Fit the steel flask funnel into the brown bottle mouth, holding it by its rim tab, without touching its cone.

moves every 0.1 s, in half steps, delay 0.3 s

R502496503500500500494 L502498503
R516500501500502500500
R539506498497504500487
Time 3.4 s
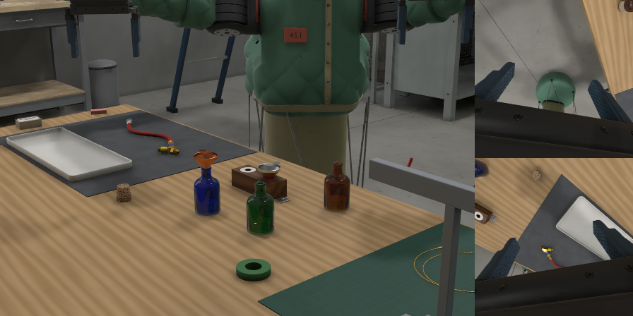C518 R434557590500600500400500505110e379522703 L594553592500600500400500505110e695517667

R568514496496506501500
R586520494494510502494
R598522493493512500500e535496450
R600522492493514500493e538492451
R602524492493516500500e543492447
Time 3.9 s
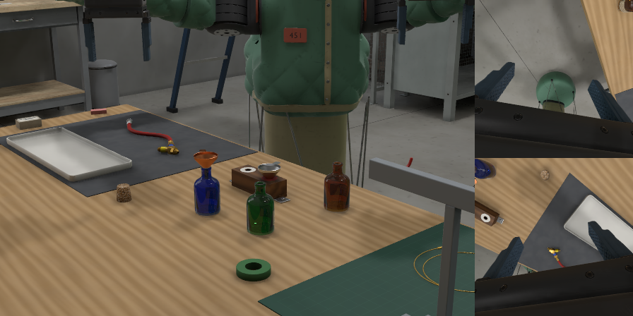C518 R448561589499600497401500510091e382523699 L594554592500600500400500505110e695517667

R602524492491518502494
R602522492491518502500
R601522493491518502494 L501496502
R600524492491518502500e555496440
R600524492490518503493e559494439
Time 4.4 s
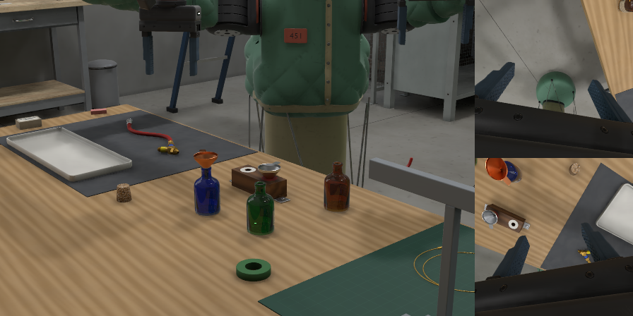C518 R472567587497600491403499524078e391520688 L594554592500600500400500505110e695517667

R598524493490516503500e562496440
R598526493490516503494e567498439
R597534491491518502500e571500438
R591542491492518503493
R580554492492516503500
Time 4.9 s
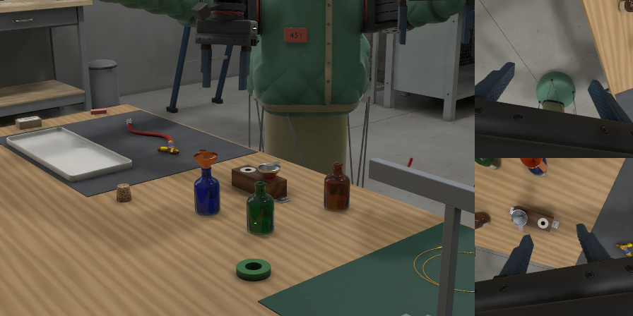C518 R500575584492598483409500540059e405517676 L595553592500600500400500505110e695517667

R571566494492514503494
R551578494494512502500
R534584494496510501494e541540461
R518570497496506501500e529532473
R507554500
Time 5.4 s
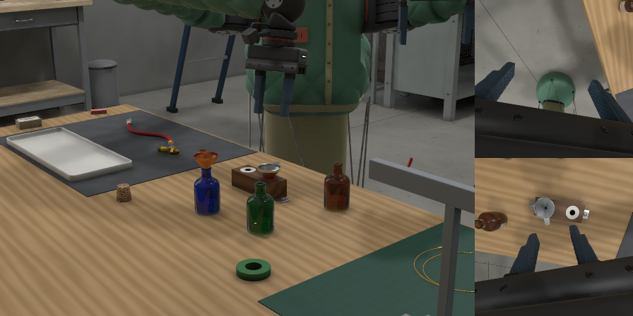C518 R517590582487597479414499552046e420520663 L595554592500600500400500505110e695517667

R501528502
hold
hold
hold
R498498501
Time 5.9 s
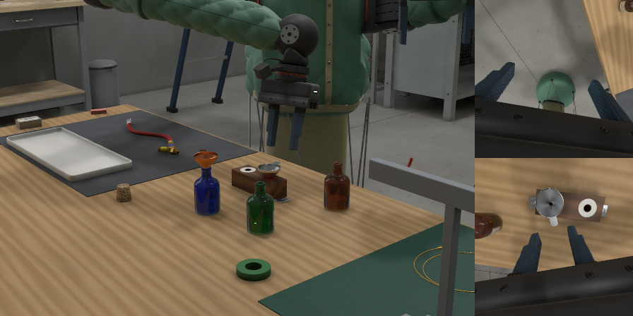C518 R520603581486596478416500554040e423525660 L595553592500600500400500505110e695517667

hold
hold
R495496504
hold
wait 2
R498498501500500500493
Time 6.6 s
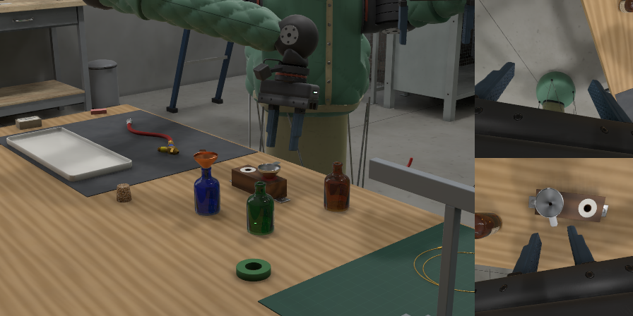C518 R519603581486596478416500554040e422525660 L595553592500600500400500505110e695517667

R497508500
R495518496502498499487
R494528495
R494528495499498498495
R495524496
R494516499
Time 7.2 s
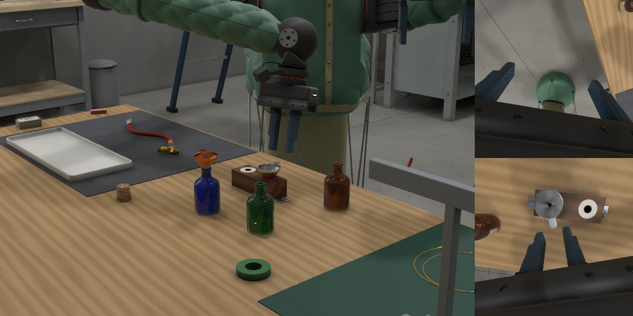C518 R519606580486597479415500553027e422527660 L595554592500600500400500505110e695517667

R497508500
hold
hold
R498496504500500500478
hold
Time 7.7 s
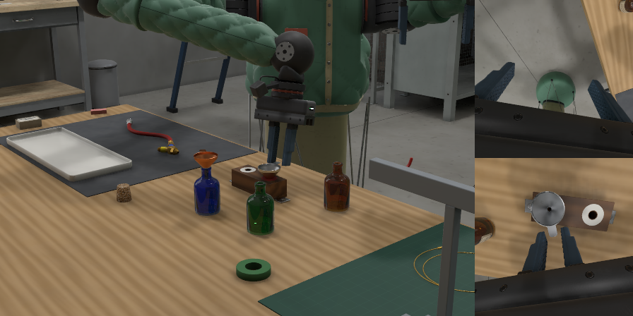C518 R518611579487597478415500553022e422530659 L595553592500600500400500505110e695517667

hold
hold
hold
hold
hold
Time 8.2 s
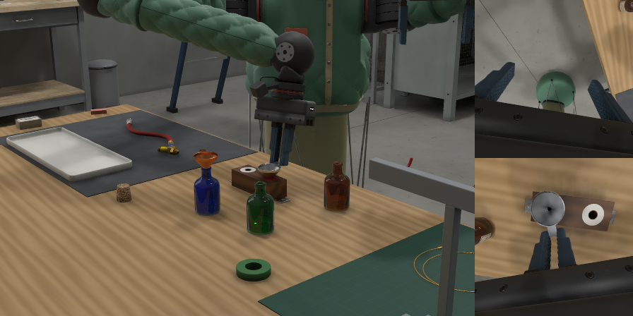C518 R518610579487597478415500553011e422529659 L595554592500600500400500505110e695517667

hold
R500496503
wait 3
R498482501
R498464501
R498442501
R500428503
R510414497e522466496
R524410489
R549430475503500500500
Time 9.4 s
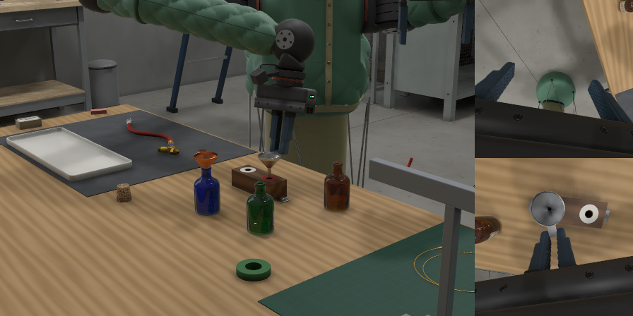C518 R518601579487597478415500553011e421525661 L595553592500600500400500505110e695517667

R569454462
R583480454
R585494453
R578500458 L498496504
R569500465
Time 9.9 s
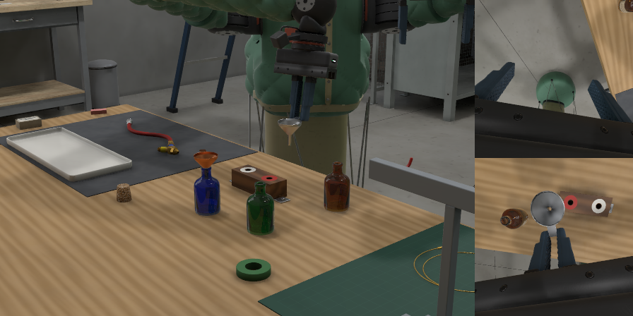C518 R534586570486597480415499553011e436519655 L595554592500600500400500505110e695517667

R551504474
R532510483e551518478
R514510492e533516484
R504506499e521516489
Re516516491
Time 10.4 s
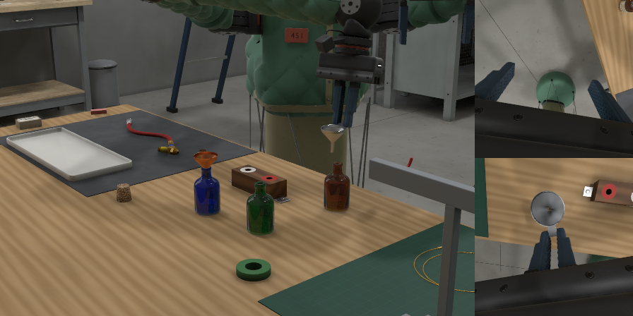C518 R548588562486597480415499553011e452521648 L595553592500600500400500505110e695517667

hold
R500496503
hold
R498498501
R497502502
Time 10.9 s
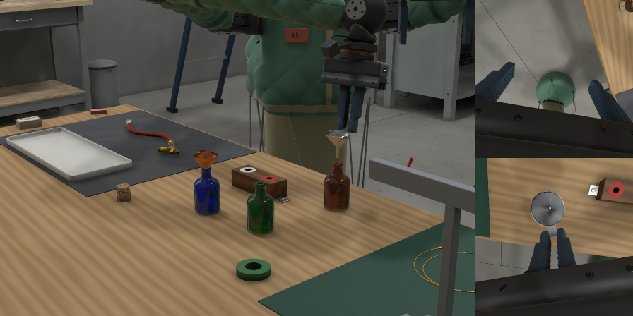C518 R549589562487597479415499553011e453521647 L595553592500600500400500505110e695517667

R497506502500500497500
R497508502
R498508501500500497500
R500508503
R500508503
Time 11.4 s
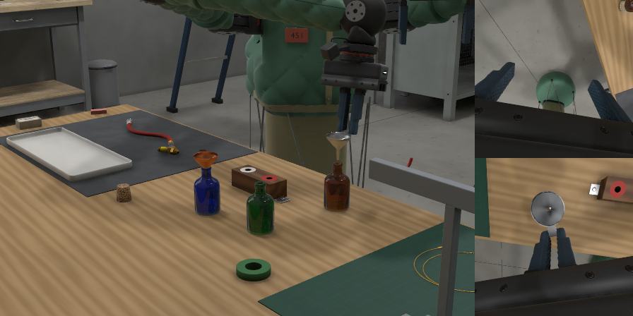C518 R549591562488597480415500553011e453522647 L595554592500600500400500505110e695517667

R497508502
R497508502
R497508502
R500508503
R500508503
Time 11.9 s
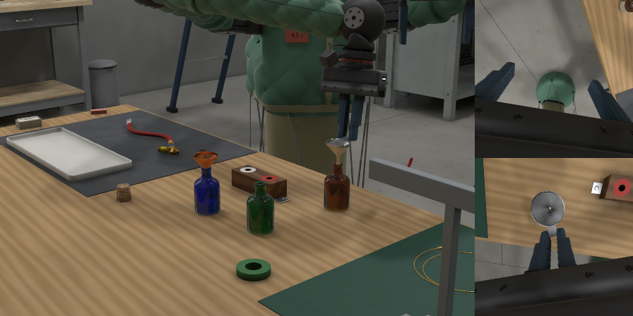C518 R549594562488597480415501553011e453524647 L595554592500600500400500505110e695517667

R500510503
R497510502
R497508502
hold
R500498503
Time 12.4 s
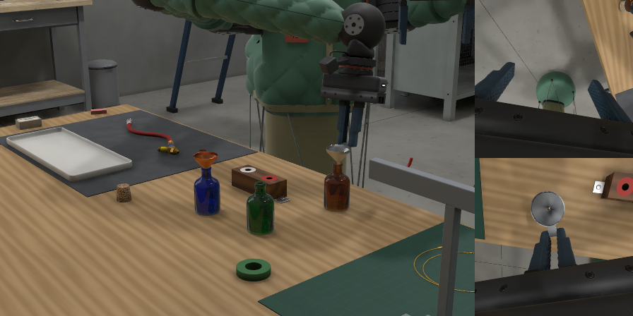C518 R549597562488597480415501553011e453525646 L595554592500600500400500505110e695517667

hold
hold
R497498502500500500510
R497498502500500500508
hold
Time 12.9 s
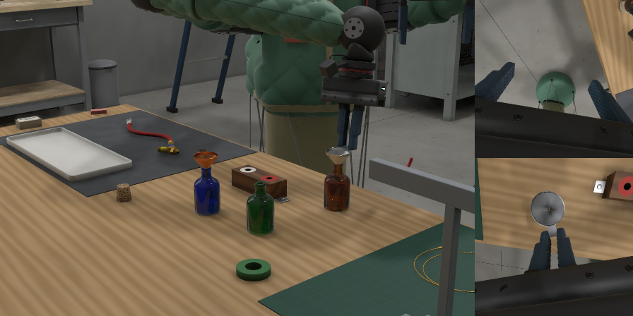C518 R549597562488597480415501553011e453526646 L595553592500600500400500505110e695517667

R500496503
R500494503499500498516
R501480504
R502464509500500500530
R505444514
R507432515500500500514
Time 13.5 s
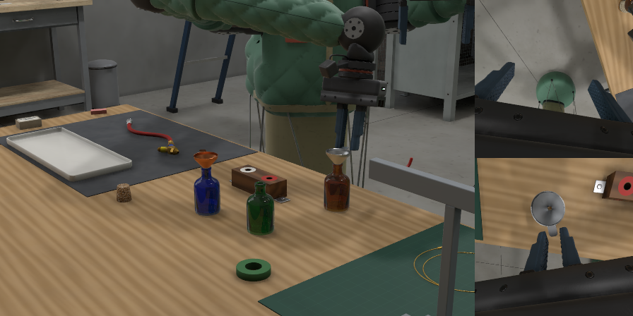C518 R549597562488597479415501553029e452525646 L595554592500600500400500505110e695517667

R507422515
R505424516500500500514
R503434513e517476502
R503448510
R500472507
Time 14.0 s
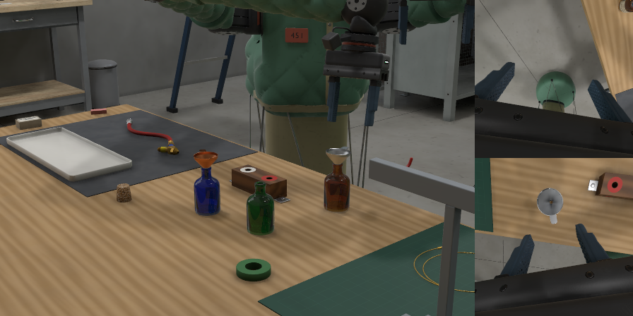C518 R551580565488597479415501553077e453518648 L595553592500600500400500505110e695517667

hold
hold
hold
hold
hold
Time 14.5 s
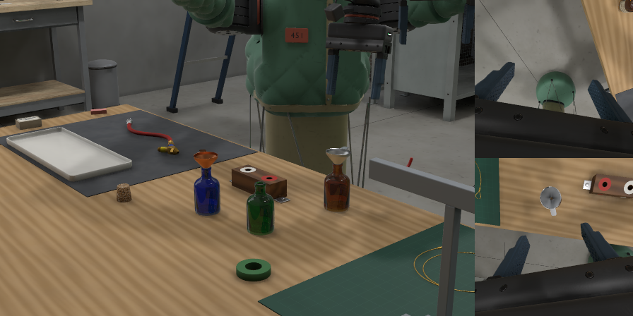C518 R551574566488597480415501553077e453514650 L595554592500600500400500505110e695517667

hold
hold
hold
hold
hold
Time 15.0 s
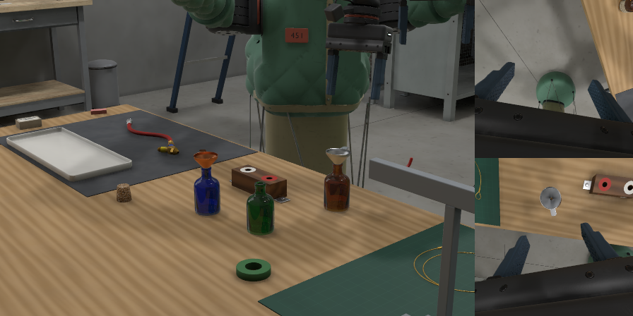C518 R551574566488597480415501553077e453513650 L595553592500600500400500505110e695517667

hold
hold
hold
hold
hold
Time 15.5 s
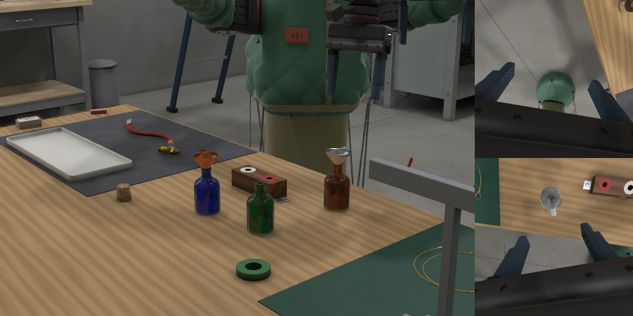C518 R551574566488597480415501553077e453513650 L595554592500600500400500505110e695517667

done
